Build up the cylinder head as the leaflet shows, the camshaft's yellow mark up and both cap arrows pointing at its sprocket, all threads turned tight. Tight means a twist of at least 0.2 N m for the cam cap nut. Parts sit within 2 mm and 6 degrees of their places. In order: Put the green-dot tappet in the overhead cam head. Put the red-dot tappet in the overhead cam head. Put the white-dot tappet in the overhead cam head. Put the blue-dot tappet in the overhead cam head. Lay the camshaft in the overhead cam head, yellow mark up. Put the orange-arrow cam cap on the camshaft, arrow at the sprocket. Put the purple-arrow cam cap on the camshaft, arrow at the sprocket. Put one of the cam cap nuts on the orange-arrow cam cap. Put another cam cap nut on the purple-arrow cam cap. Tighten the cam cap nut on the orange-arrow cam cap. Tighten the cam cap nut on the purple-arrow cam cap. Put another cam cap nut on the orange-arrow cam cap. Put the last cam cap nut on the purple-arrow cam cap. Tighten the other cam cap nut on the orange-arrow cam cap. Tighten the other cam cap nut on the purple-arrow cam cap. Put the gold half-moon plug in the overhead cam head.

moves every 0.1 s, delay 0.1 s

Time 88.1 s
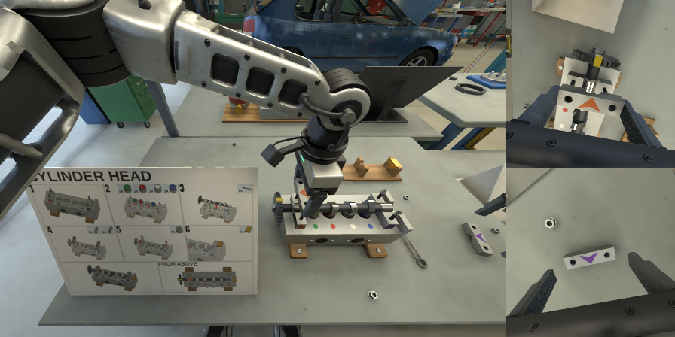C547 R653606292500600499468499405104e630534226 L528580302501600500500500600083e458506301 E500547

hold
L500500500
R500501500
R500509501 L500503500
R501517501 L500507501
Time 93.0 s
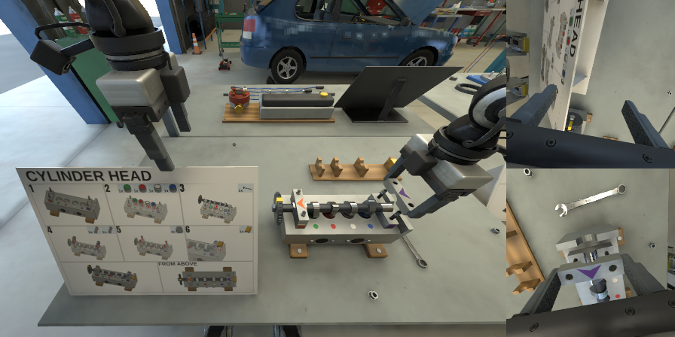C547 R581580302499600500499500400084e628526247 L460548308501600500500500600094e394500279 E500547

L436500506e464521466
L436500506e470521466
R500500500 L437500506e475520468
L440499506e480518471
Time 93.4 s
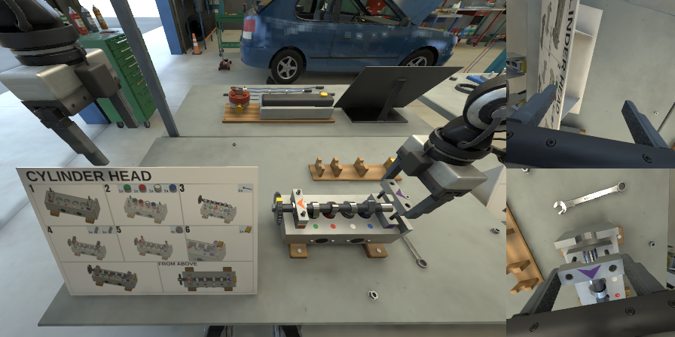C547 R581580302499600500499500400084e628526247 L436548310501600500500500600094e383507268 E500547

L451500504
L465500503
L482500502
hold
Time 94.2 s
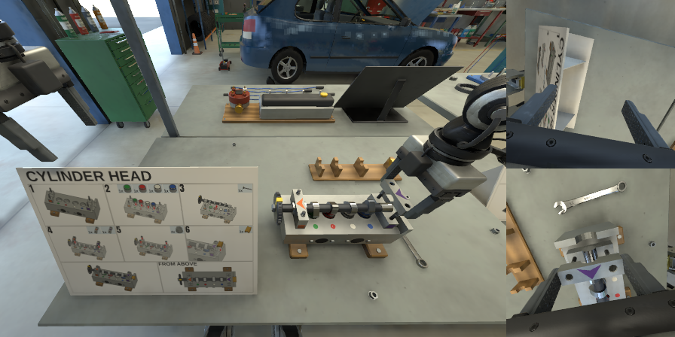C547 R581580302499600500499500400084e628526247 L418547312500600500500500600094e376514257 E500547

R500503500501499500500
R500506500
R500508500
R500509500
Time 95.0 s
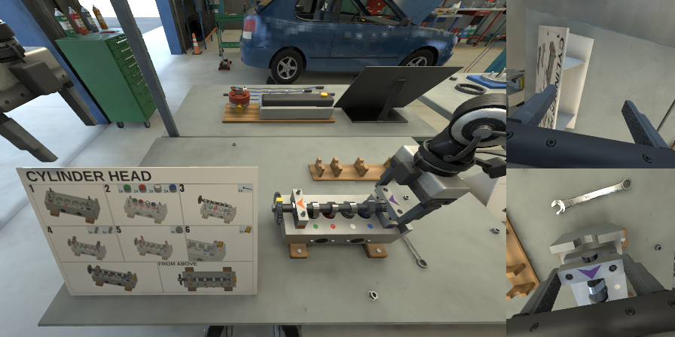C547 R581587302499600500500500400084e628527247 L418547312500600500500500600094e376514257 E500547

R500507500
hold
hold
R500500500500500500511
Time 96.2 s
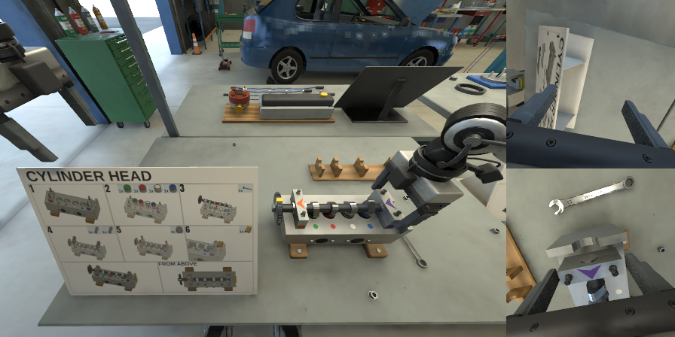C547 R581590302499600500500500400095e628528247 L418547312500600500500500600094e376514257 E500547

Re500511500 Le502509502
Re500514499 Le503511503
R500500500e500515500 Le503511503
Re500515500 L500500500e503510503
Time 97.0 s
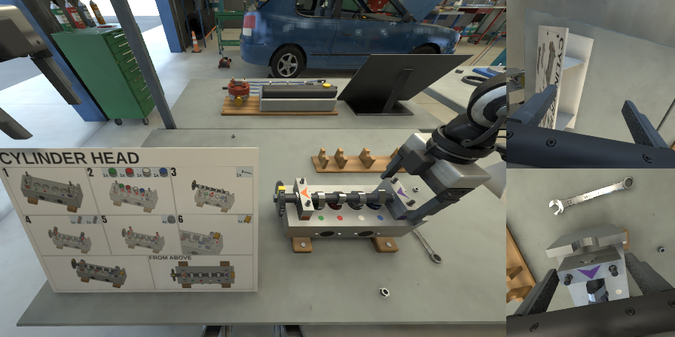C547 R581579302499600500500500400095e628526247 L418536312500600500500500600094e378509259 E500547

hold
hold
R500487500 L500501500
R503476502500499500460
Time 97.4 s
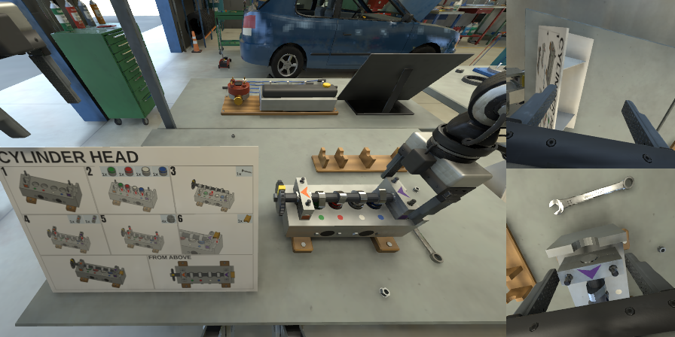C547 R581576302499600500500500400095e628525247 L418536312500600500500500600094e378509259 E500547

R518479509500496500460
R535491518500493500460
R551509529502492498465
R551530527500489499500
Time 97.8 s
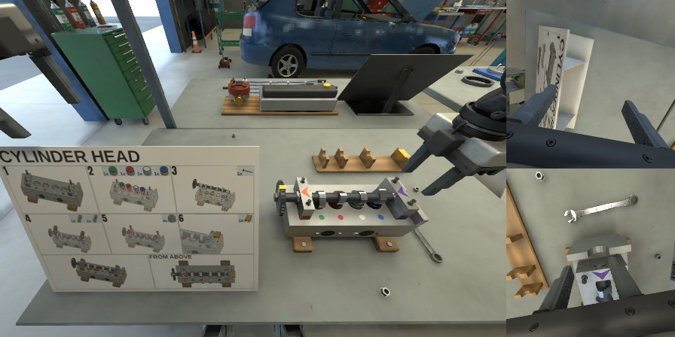C547 R593573308499600500509500400030e629526245 L418536312500600500500500600094e378509259 E500547

R550537526500489499500
R550538526500489499500
R550538526500489499500
R549536524501490499500
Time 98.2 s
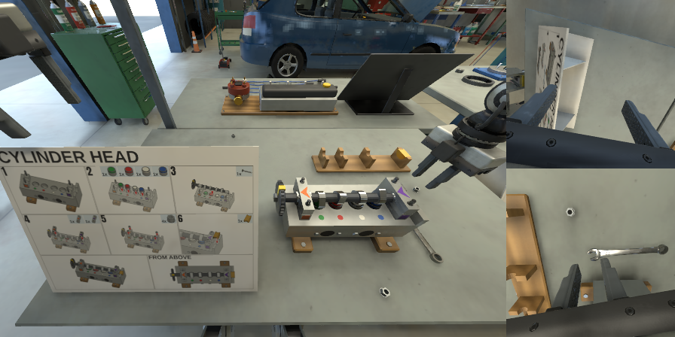C547 R614588319499600499525500403030e628528249 L418536312500600500500500600094e378509259 E500547

R539529519501492499500
R528521514501494499500e495499515 Le500500499
R514511508e497497509
R505503503501499499500e499498503
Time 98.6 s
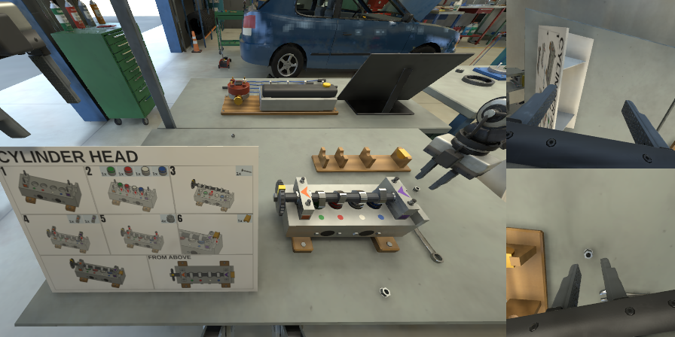C547 R626596325499600500533500406030e626527255 L418535312501600500500500600094e378509259 E500547

R501501500500499499500e500500500
Re500501500
hold
R500501500
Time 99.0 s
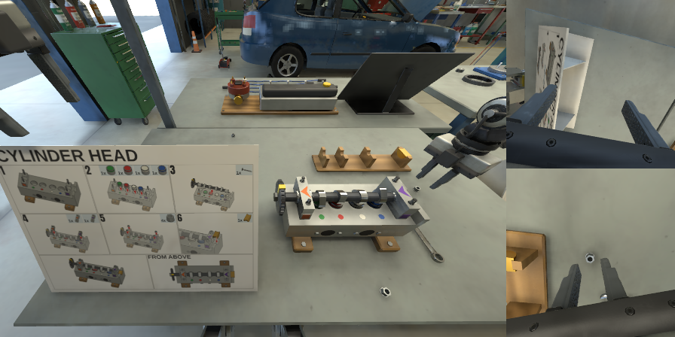C547 R627597326500600500534500406030e626527255 L418535312500600500500500600094e378509259 E500547

R499507500
R499514501
R500517501500499500500
R500516500
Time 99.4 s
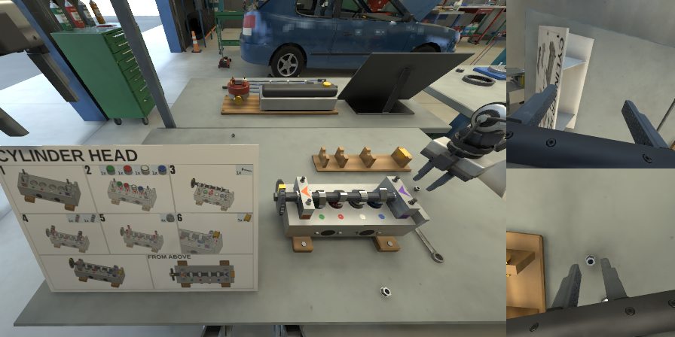C547 R627600326500600500534500406030e626528256 L418535312500600500500500600094e378509259 E500547

R500513500
R500511501
R500507500
hold
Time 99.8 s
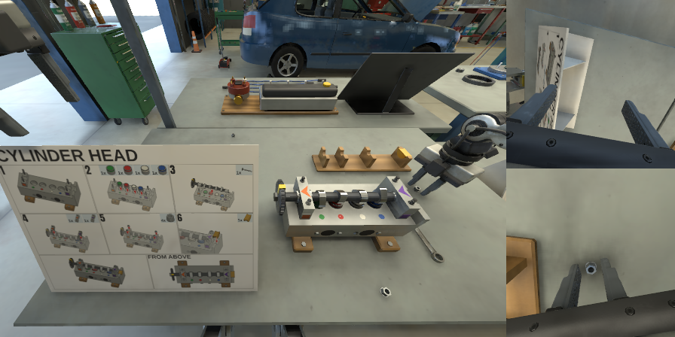C547 R627606326500600500535500406030e625529257 L418535312500600500500500600094e378509259 E500547

hold
R500499500500500500470
hold
hold
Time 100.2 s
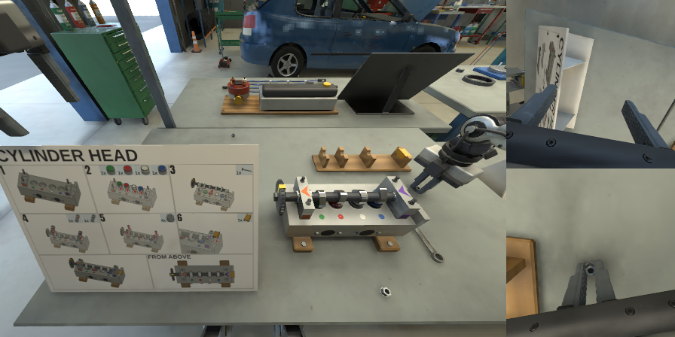C547 R627606326500600500535500406013e626529257 L418535312500600500500500600094e378509259 E500547

hold
R500499500
R500492500
R500484500
R499480500
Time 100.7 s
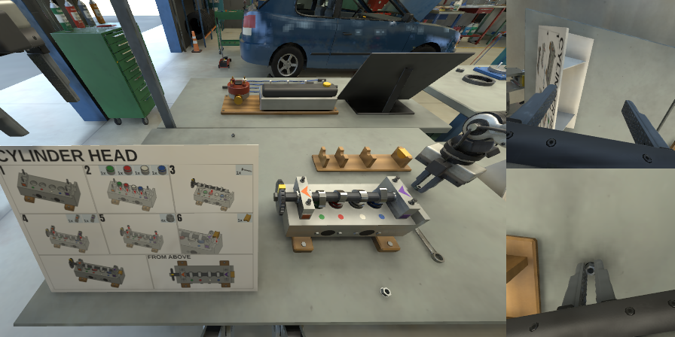C547 R627602326500600500535500406012e626529256 L418535312500600500500500600094e378509259 E500547

R500481500
R500488500
hold
R500500500
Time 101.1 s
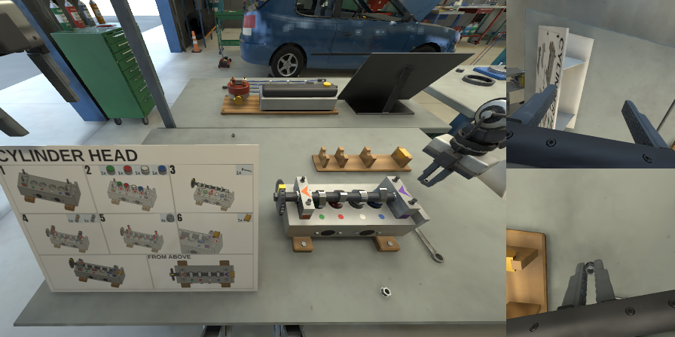C547 R626597326500600500535500406012e626528255 L418535312500600500500500600094e378509259 E500547

hold
R499499500
R492493497
R482486494
R469477490
R460470488
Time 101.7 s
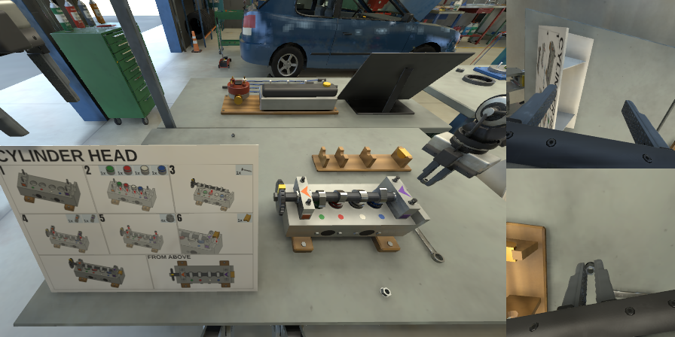C547 R621593324500600500535500406012e627527252 L418535312500600500500500600094e378509259 E500547

R455465486
R453464485
R453465484
R452466484e497489507
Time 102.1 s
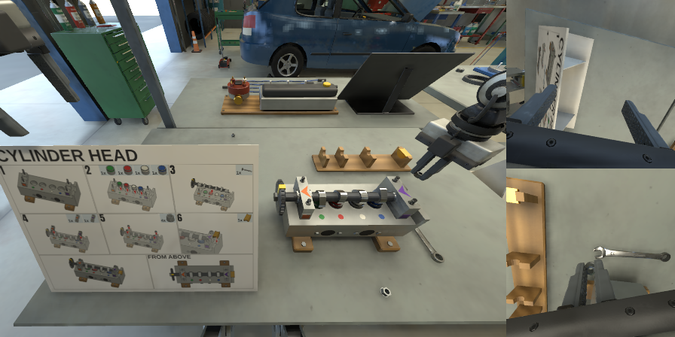C547 R602578318501600500535500406012e627525251 L418535312500600500500500600094e378509259 E500547

R450470484e496486510
R448477484
R445487482499501501500
R442495482
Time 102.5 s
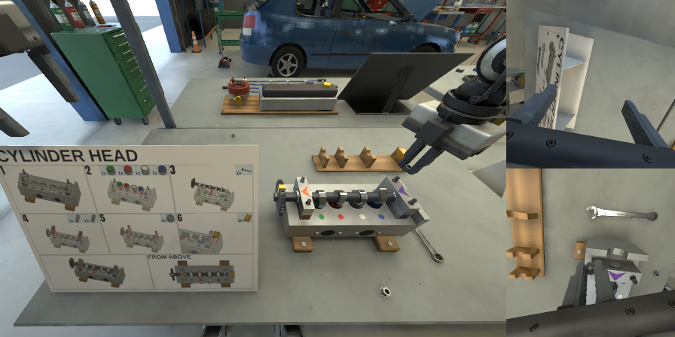C547 R584568312501600500535500406012e626521254 L418535312500600500500500600094e378509259 E500547

R441500481
R441501481
R442501481e476483535
R442500482e470481538
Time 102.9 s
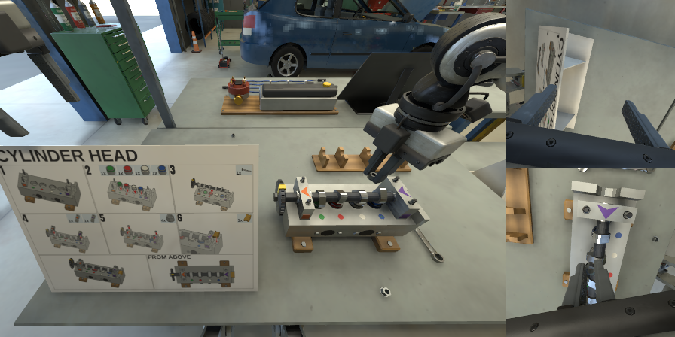C547 R559567305501600500534500406012e620516266 L418535312500600500500500600094e378509259 E500547

R442500482e465482539
R445501483e461484537
R459505486
R474508492
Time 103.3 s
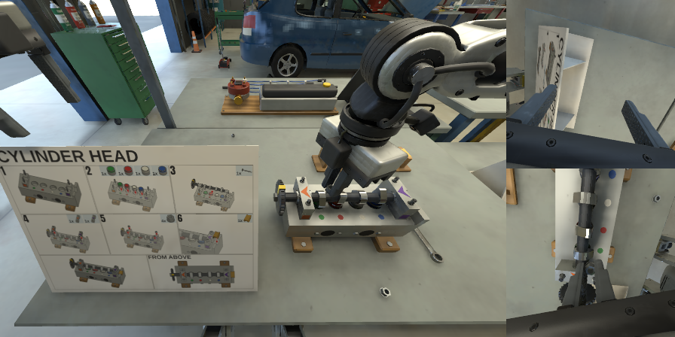C547 R535567297501600500534500406012e606508283 L418535312500600500500500600094e378509259 E500547

R487506496
hold
R499500500
hold
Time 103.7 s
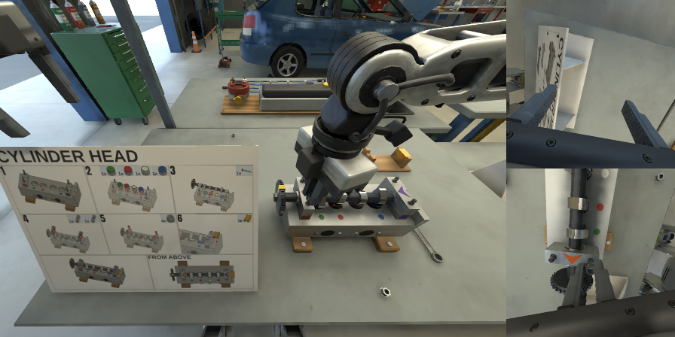C547 R528569295500600500534500406012e600508287 L418535312500600500500500600094e378509259 E500547

hold
R500503500
R500505500
R500506500
R500506500
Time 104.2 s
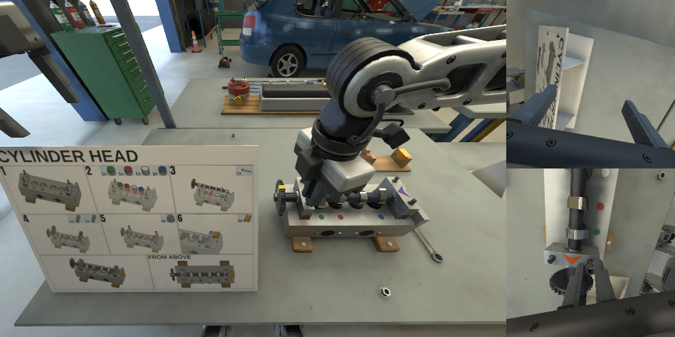C547 R528571295500600500534500406012e600508288 L418535312500600500500500600094e378509259 E500547

R500505500
R500504500
R500503500
hold
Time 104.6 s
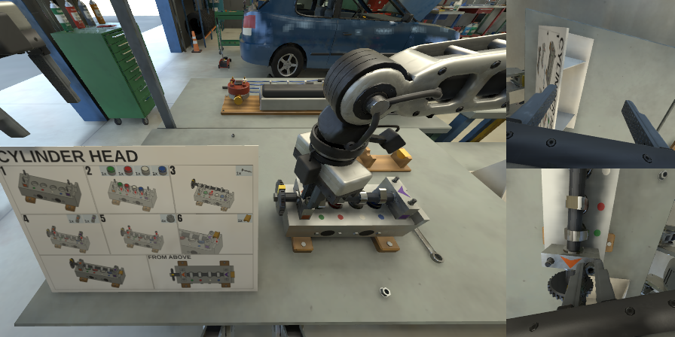C547 R528573295500600500534500406013e600509288 L418535312500600500500500600094e378509259 E500547

hold
R500501500500500500510
hold
hold
hold
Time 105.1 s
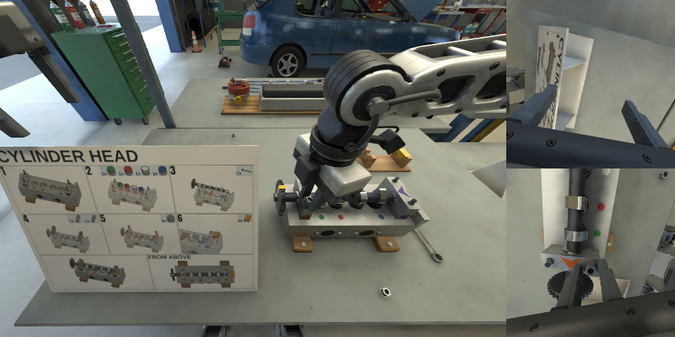C547 R528573295500600500534500406023e600509288 L418535312500600500500500600094e378509259 E500547

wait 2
R501489499
R505479497500501502508
R520484493497502510500
R536497489495502517500
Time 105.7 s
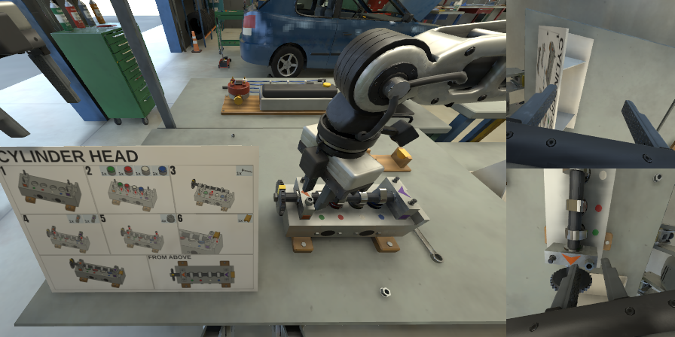C547 R532567293494600498533500405031e607510282 L418536312501600500500500600094e378509259 E500547

R547505487494502519500
R551506487494502518500
R550510481494502517500
R549517472495502515500
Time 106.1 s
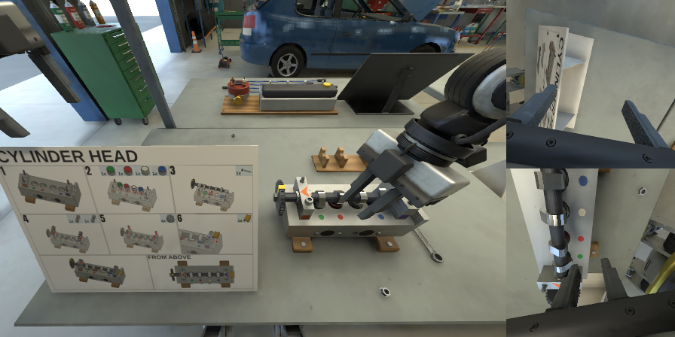C547 R550569288470595492530501405031e625522258 L418535312501600500500500600094e378509259 E500547

R542522462495502514500
R533523453495502513500e495524411
R520530454496502511500e487518426
R507540460497501508500e485509448
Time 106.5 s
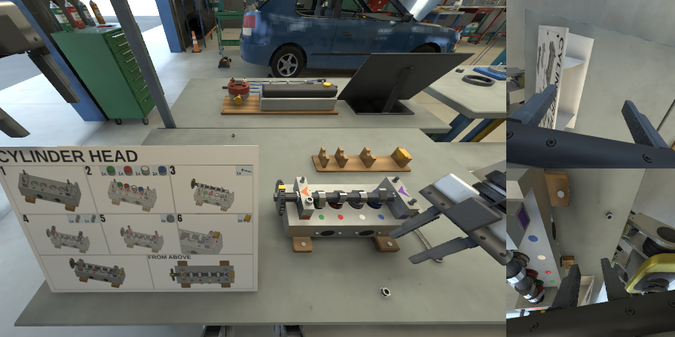C547 R566580269449585487526501403031e627535212 L418535312501600500500500600094e378509259 E500547

R501542472497500504500e491500471
R499534485498500502500e497497490
R500522495e500500500
R500509499e501499502
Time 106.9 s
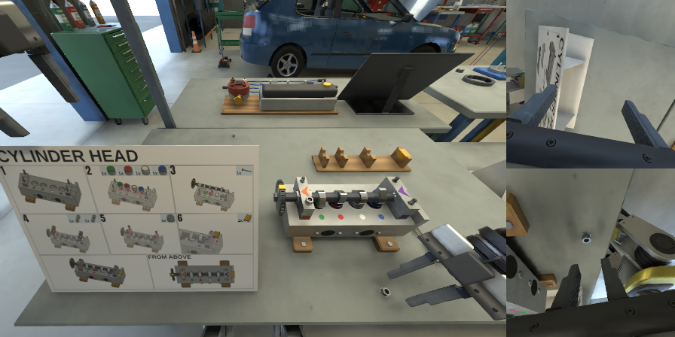C547 R566594261444582485526500403031e625535204 L418535312500600500500500600094e378509259 E500547

Re500501501
hold
hold
R500502500
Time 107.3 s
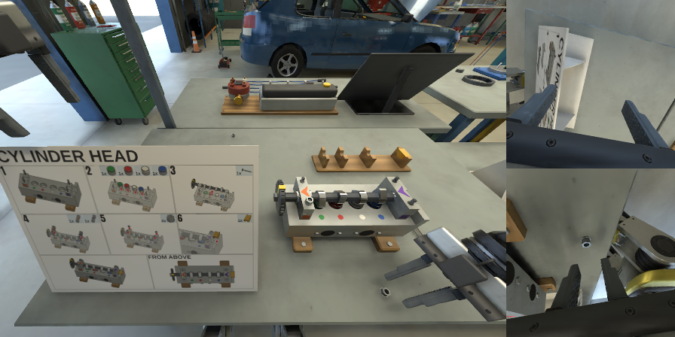C547 R566595261445582485526499403031e625535205 L418535312500600500500500600094e378509259 E500547

R500508501
R500514501
R501516501
R500515500
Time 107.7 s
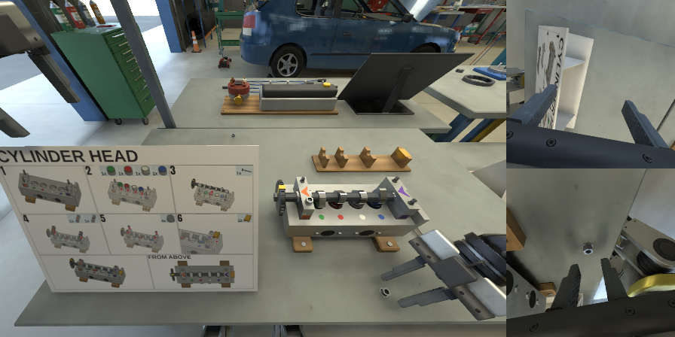C547 R566600261445582485526499403031e626534207 L418535312500600500500500600094e378509259 E500547

R500513500
R500511500
R500507500
hold
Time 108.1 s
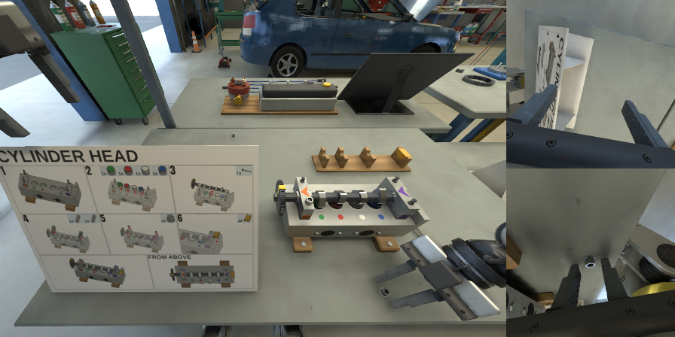C547 R566605261445582485526499403031e626534209 L418535312500600500500500600094e378509259 E500547

hold
R500500500500500500470
hold
hold
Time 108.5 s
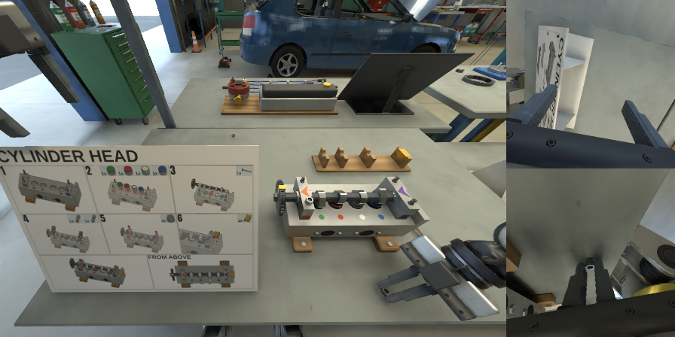C547 R566605261445582485526499403013e627534209 L418535312500600500500500600094e378509259 E500547

hold
R500498500
R500491500
R500484500
R500480500
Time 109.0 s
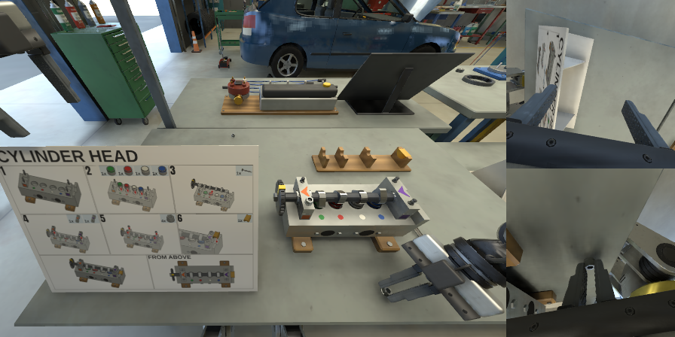C547 R566601261445582485526500403012e626534208 L418535312500600500500500600094e378509259 E500547

R500481500
R500488500
hold
hold
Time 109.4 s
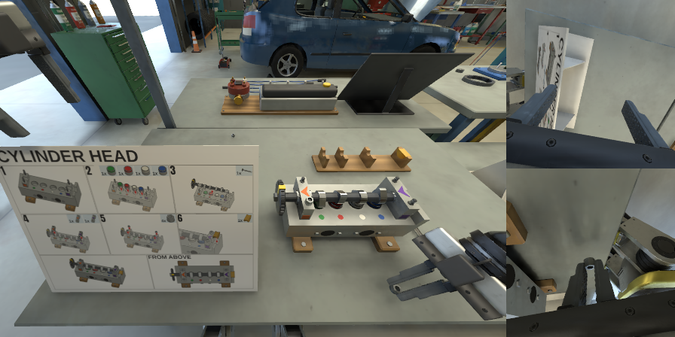C547 R566596261445582485526499403012e625534206 L418535312500600500500500600094e378509259 E500547

R500500500
R500498500 L501500500500499500460
R501488501e498505496 L508500499500495500460
R502475505 L518501497500489500460
R505461513500499500500 L533501495500479501467
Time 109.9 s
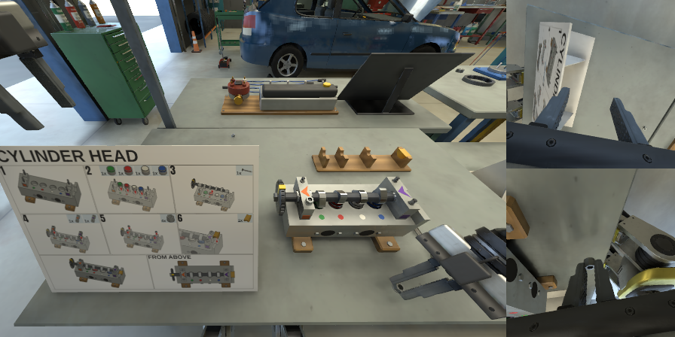C547 R567590262445582485526500403012e625535205 L421535312500600500492500600053e379508260 E500547

R508452524 L546500493500471500500
R511456539500498501500 L556501492500465500500
R513465550500497501500 L560501491500462500500e524474522
R513470555500497500500 L562501491500460500500e530470522
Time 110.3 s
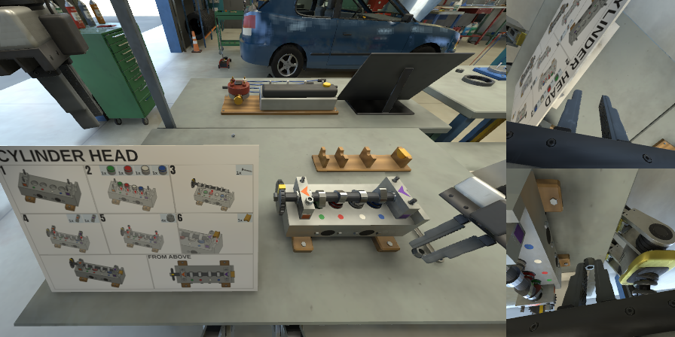C547 R571573277445582483529500404012e629533220 L444536308499600500447500585026e387500269 E500547

R514474557500497500500 L562501490500460499500e535469521
R514484559500497500500 L563501490500460499500e540470520
R515495558 L563501491500460499500e545470519
R512505544501499500500 L563501491500460499500e549471516
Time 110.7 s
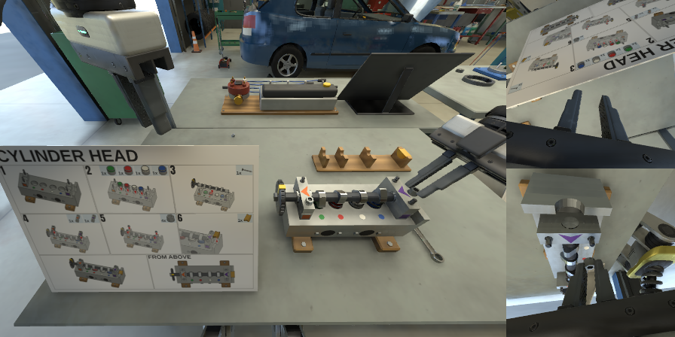C547 R577565299446582481533499405012e630528238 L467536304499600500412500548026e399489275 E500547

R508509527501499500500 L563501490500460499500e553472511
R504508511 L563501490500460499500e557474507
R501504503 L563502491500460499500
L561506491500460499500
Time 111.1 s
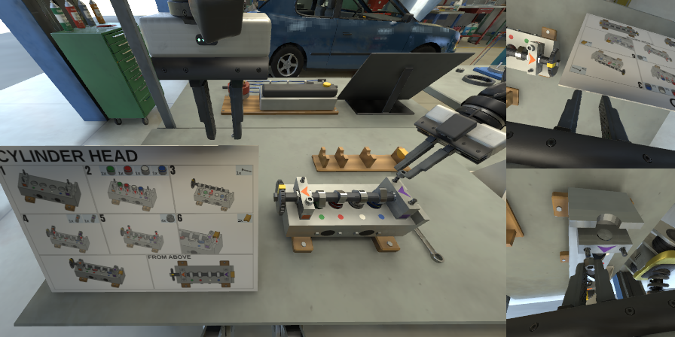C547 R580568309446582481534500406012e628526249 L496537300500600499401500484026e427475281 E500547

R500500500 L559513491500462499500
L550529493500468500500
L541543495500474500500
L534550496500478499500
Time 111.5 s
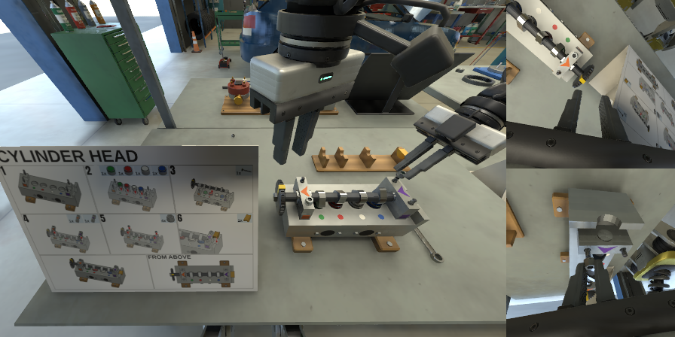C547 R580568309446582481533500406012e628526250 L518549296499600499420499440026e451474281 E500547

L530549496501481499500
L523540497501486499500
L515527499501491499500
L507514500500496499500
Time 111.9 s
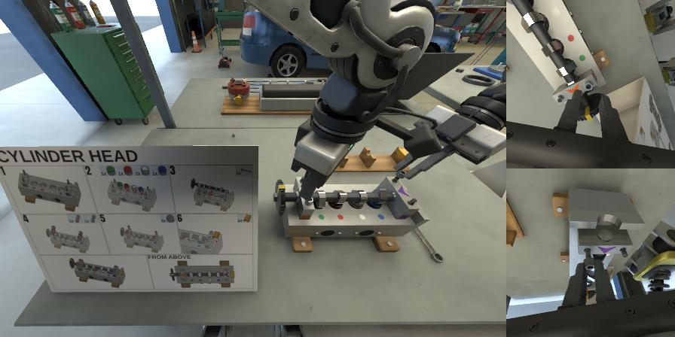C547 R580568309446582481533500406012e628526249 L528566295500600500435500424026e464478283 E500547

hold
hold
hold
R500503500 L500506500
R499505500 L500512500
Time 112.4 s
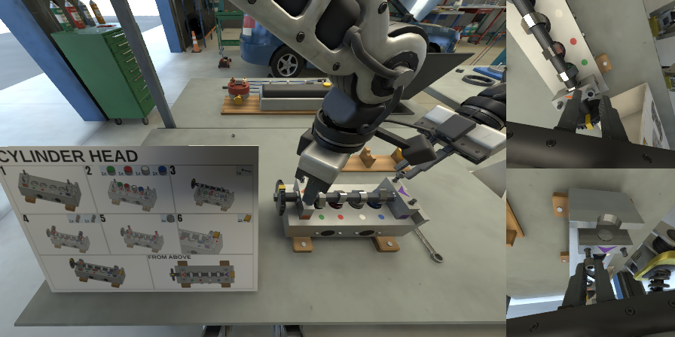C547 R580568309446582481533500406012e628526249 L528567295500600500435500424026e465479283 E500547

R499506500 L500514500
R500505500 L500512500
R500505500 L500507500
R500505500
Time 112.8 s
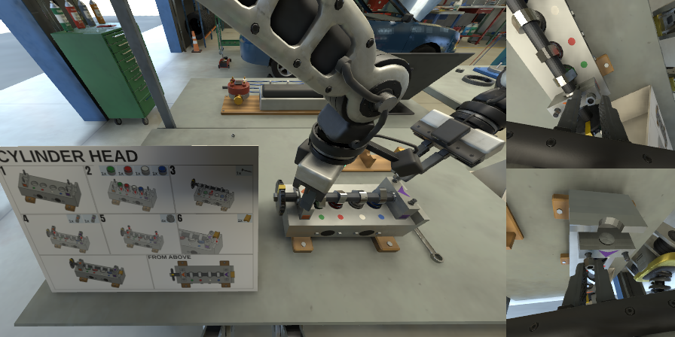C547 R579570309446582481533500406012e628527249 L528573295500600499435500424026e467481284 E500547

L500500500
R500501500
L500500500500499500474
hold
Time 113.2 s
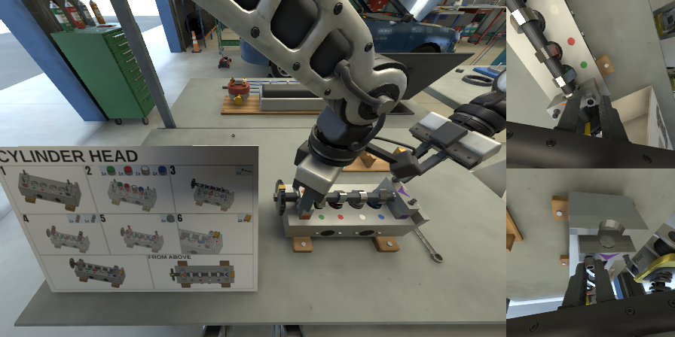C547 R579571309446582481533500406012e628527250 L528573295500600500435500424026e467481284 E500547

hold
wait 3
R500500500500500500510
hold
hold
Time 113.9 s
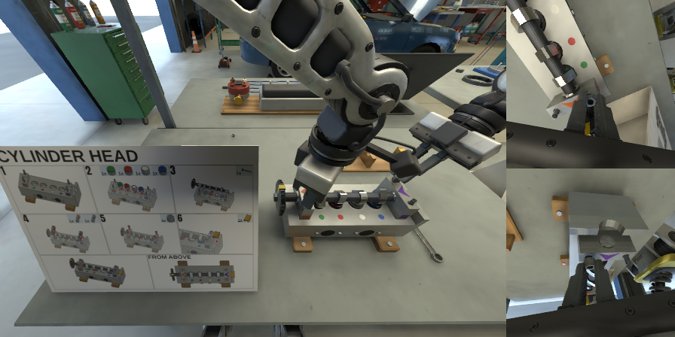C547 R579571309446582481533500406020e628527250 L528573295500600499436500423012e467481284 E500547

hold
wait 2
R500501501503500494500
R501502501505500487500
R501502500507500481500
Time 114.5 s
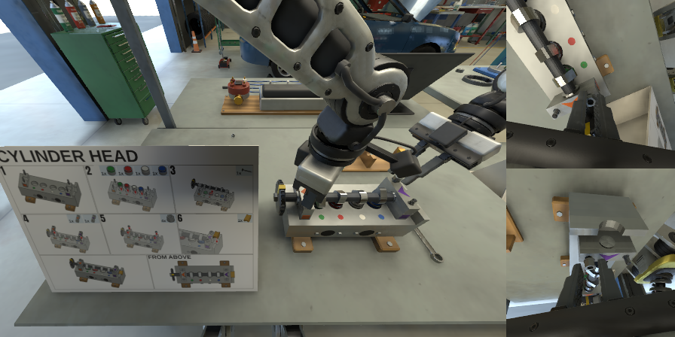C547 R579571309451585483534500406022e628526249 L528573295500600499436500423012e467481284 E500547

R502501500508500478500
R502500501508500477500
R502501501508500477500
R501500501507500480500e496492510
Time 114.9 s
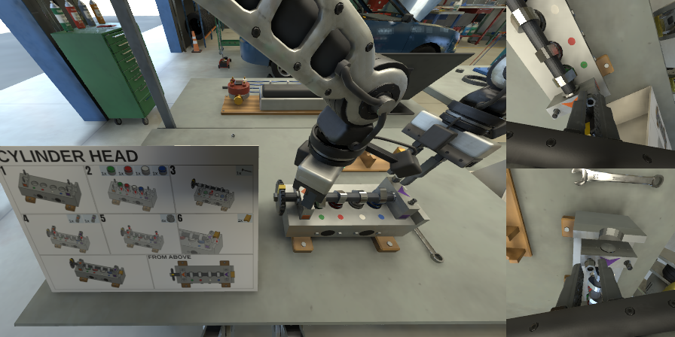C547 R580572309481598493533500406022e627525251 L528573295500600499436500423012e467481284 E500547

R501500501506497484500
R501500500504481491500
R501501499501463497500
R500501500500454500500
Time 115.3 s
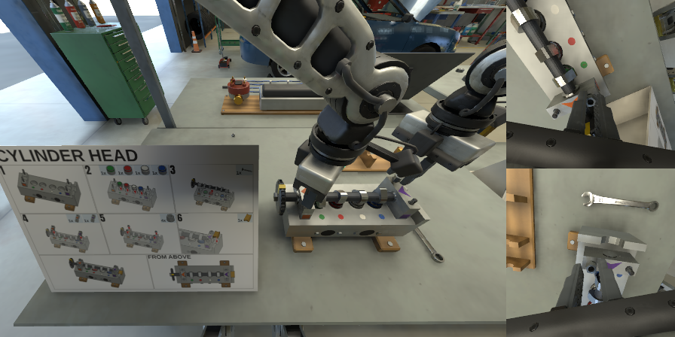C547 R581572309500600500550500414022e626523254 L528572295500600499436500423012e467481284 E500547

R500501500500453500500
R500501500500454500500
R500501500500457500478e501498498
R500501500500472500500
